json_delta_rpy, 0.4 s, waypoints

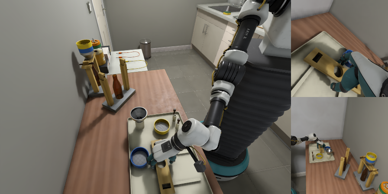R 600 -392 26, -1 0 -100, 52 -85 0, 65, tips 15 7 125, 24 87 126, 7 87 125, -10 40 66, -22 39 59. Base. Camera 816 -357 619, -66 -30 -69, -39 92 -3

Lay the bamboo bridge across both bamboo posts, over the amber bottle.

{"arm": {"position": {"x": 1.5, "y": -2.5, "z": -0.8}, "rotation": {"roll": 0.0, "pitch": -0.3, "yaw": -0.2}, "grip": 0.58, "thumb": {"thumb_x": 0.0, "thumb_y": 5.0, "thumb_z": 0.0}, "index": {"index_x": 0.0, "index_y": -4.0, "index_z": 0.0}, "middle": {"middle_x": 0.0, "middle_y": -5.0, "middle_z": 0.0}, "ring": {"ring_x": -0.1, "ring_y": 0.0, "ring_z": -0.2}, "little": {"little_x": 0.2, "little_y": 0.0, "little_z": 0.0}}}
